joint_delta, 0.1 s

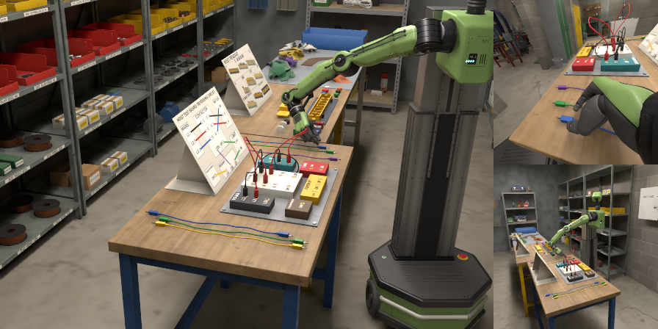R joints -57 50 25 90 88, -53 -531 835, 19 63 -75, 95 -30 -1, 13, tips 15 27 124, 15 67 125, 7 44 74, -10 40 66. Torso joints 750. Base. Camera 2155 -878 1676, -92 2 -40, 2 100 1

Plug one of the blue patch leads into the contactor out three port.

R504494505500505501t500500500i500500500m500500499r500500500 B500500500
